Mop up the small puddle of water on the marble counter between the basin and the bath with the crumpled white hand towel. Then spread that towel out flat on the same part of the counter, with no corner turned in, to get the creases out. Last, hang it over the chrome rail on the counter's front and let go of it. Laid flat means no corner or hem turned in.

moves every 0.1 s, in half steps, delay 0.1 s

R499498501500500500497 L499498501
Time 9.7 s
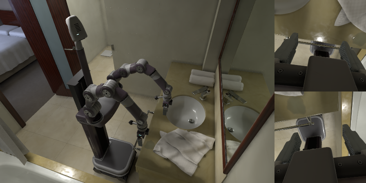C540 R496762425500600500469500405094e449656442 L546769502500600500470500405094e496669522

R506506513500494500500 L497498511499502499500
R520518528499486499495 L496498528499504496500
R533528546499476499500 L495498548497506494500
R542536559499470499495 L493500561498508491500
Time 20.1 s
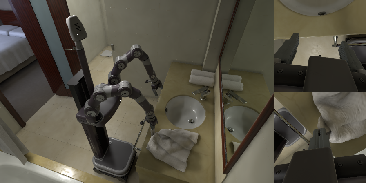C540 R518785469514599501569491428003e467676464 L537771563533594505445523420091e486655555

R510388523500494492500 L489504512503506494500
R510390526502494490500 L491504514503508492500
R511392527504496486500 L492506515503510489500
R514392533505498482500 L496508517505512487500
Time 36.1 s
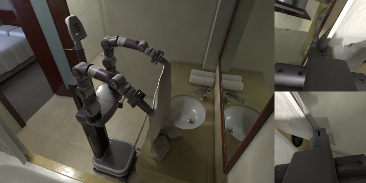C540 R509658395572553455544415470003e409634457 L546663511580553473443582491007e434633549

R497470500e500470500 L498472504e500470500
R497458500e500462500 L498460504e500462500
R497448500e501458499 L497450503e500458500
R497446500e501458499 L497448503e500456500
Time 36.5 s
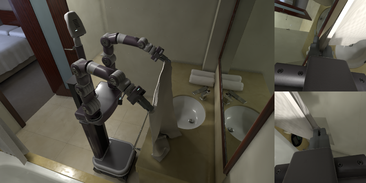C540 R509650395572553455544415470003e409626457 L546654511581553473443582491007e434626549

R497448500e501458499 L497452503e500458500
R497456500e500458500 L499460501e501460499
R497460500e500458500 L500462503e501460499
R497458500e501458499 L500458503e500458500
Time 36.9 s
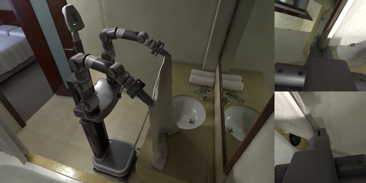C540 R509641395572553455544415470003e409619457 L546645511580553473443582491007e434619549

R497456500e501458499 L497456503e500458500
R497458500e501458499 L497460503e500458500
R497458500e501458499 L497462503e500458500
R499458501e501458499 L500460503e500458500
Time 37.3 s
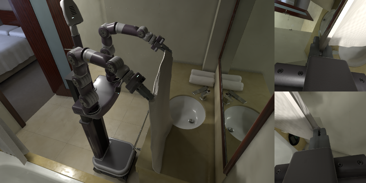C540 R509632395572553455544415470003e409610457 L546636511580553473443582491007e434610549

R499456501e501458499 L500456503e500458500
R497458500e501458499 L497460503e500458500
R497456500e501458499 L497460503e500458500
R497454500e501458499 L497458503e500458500
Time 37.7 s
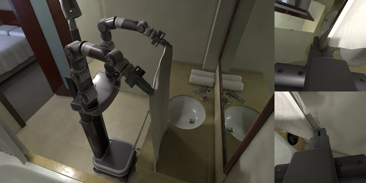C540 R509622395572553455544415470003e409599457 L546626511581553473443582491007e434599549

R497456500e501458499 L497458503e500458500
R497464500e500458500 L499466501e500458500
R497476500e500464500 L500478503e500464500
L498492504
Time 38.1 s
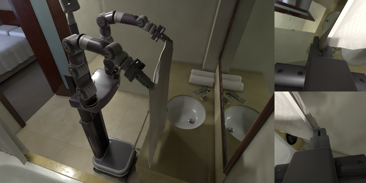C540 R509615395572553455544415470003e409592457 L546620511581553473443582491007e434592549

hold
hold
hold
hold
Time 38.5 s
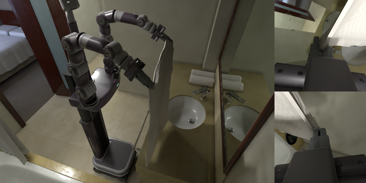C540 R509615395572553455544415470003e409590457 L546619511580553473443582491007e434590549

hold
hold
hold
hold
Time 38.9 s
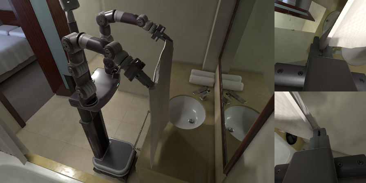C540 R509615395572553455544415470003e409590457 L546619511580553473443582491007e434590549

hold
hold
hold
hold
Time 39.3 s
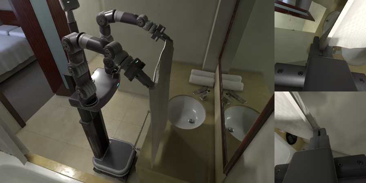C540 R509615395572553455544415470003e409590457 L546619511580553473443582491007e434590549

hold
hold
hold
hold
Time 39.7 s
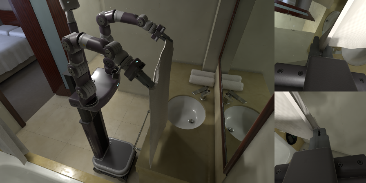C540 R509615395572553455544415470003e409590457 L546619511580553473443582491007e434590549

hold
hold
hold
hold
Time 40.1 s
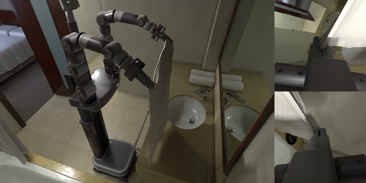C540 R509615395572553455544415470003e409590457 L546619511580553473443582491007e434590549

hold
hold
hold
hold
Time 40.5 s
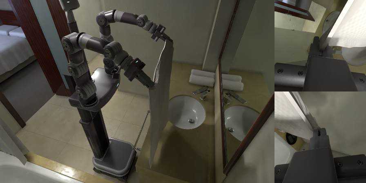C540 R509615395572553455544415470003e409590457 L546619511580553473443582491007e434590549

hold
hold
hold
hold
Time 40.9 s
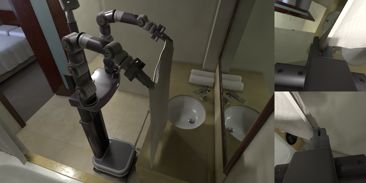C540 R509615395572553455544415470003e409590457 L546619511580553473443582491007e434590549

hold
hold
hold
hold
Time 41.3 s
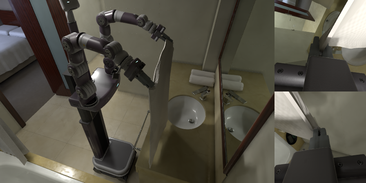C540 R509615395572553455544415470003e409590457 L546619511580553473443582491007e434590549

hold
hold
hold
hold
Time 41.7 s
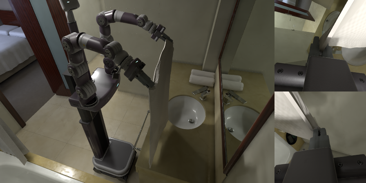C540 R509615395572553455544415470003e409590457 L546619511580553473443582491007e434590549

hold
hold
R514498495497500497500 L514500498499500499500
R595504468494498484500 L596504469495500486500
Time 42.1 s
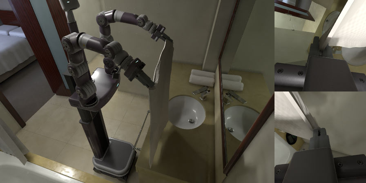C540 R509615394572553455544415470003e409590457 L547619511581553473443582491007e434590549

R683510440492496470500 L686510440490500471500
R736508424489494461500 L737512422488500463500
R740504423485494460500 L740508423486498461500
R684498441488496465500 L683500442489498467500
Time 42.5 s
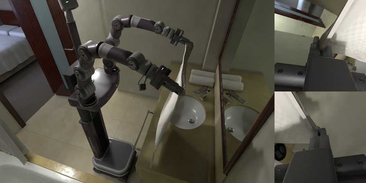C540 R546616383582536455528407476003e433596443 L584620499588536470459590486007e462595539

R612492466490498474500 L611492467490500474500
R537482491494498484500 L537484493494500481500
R494484505 L495490507498500491500
R493526504501500501500 L494532505501500504500
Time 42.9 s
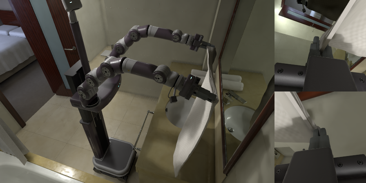C540 R569616375587522456515403481003e455612433 L607620491593522469472594482007e485609532

R514588495508500512500 L517590498505500514500
R533666489516500529500 L533668492510500529500
R530724489522500542500 L530726492515500543500
R506738497522500542500 L507740499515500546500
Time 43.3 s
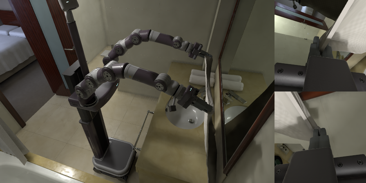C540 R571640375583538458529408474003e460618431 L609644491588537471458590486007e491616530

R474722510519502539500 L477722510514500542500
R431708528521502543500 L431712528516500548500
R396704543526500552500 L394706544520500555500
R373684553527500557500 L373686553520500558500
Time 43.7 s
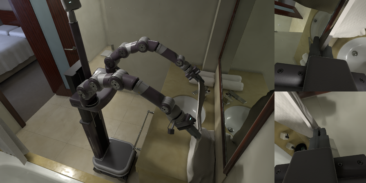C540 R561694379562572468559431458003e466629427 L599698495566572478426567497007e499629527

R363662557526500555500 L366664557520500558500
R364644556524502551500 L366646557519500553500
R364638556523502546500 L364638556517500549500
R366632554523500544500 L367628553516500548500
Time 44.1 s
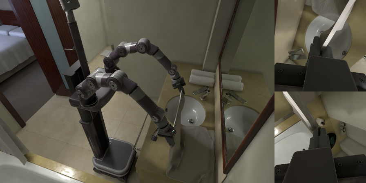C540 R537723389535591481576460449003e465630427 L574727505538592488408539503007e500631528

R364630556523500544500 L367626553516500548500
R366628557521500541500 L370624553513500545500
R367626556519500536500 L374622552511500539500
R371626552513500523500 L379620551507500523500
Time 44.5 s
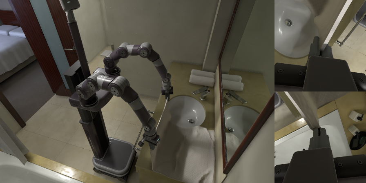C540 R505755402504600498584496445003e467641423 L544758517503600499400504506007e504643528

R376624551 L383620549
R377624552 L383618549
R380620549 L384614548e515582508
R396606543e498552489 L400602542e515584508
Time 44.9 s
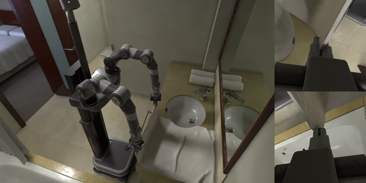C540 R482779411500600500584500445003e467651421 L522781526500600500400500505007e506653529

R416588536 L419584536
R421582532 L425576533
R405588538 L410584538
R390596546 L396592543
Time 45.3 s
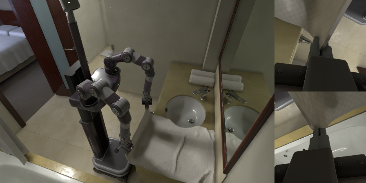C540 R460801419499600500584500445003e464674417 L501803534500600500400500505007e507676533

R400592539e343594586 L406588536
R425582527e311584622 L429578526
R436574525e334578612 L451562517
R436558531e376566583 L467546511
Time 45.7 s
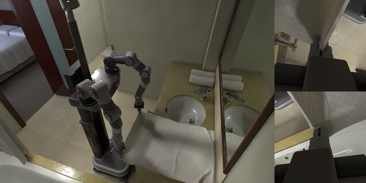C540 R448818423499600500584500445003e451687422 L486819540500600500400500506007e503692536

R461524519e430532548 L484520506
Re484512512
hold
hold
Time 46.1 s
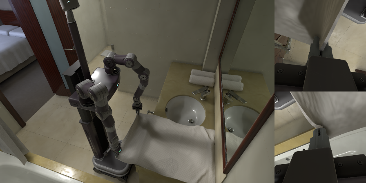C540 R442822426500600500584500445003e434696433 L483823541500600500400500505007e501699537

hold
hold
hold
R497500500 L500498503
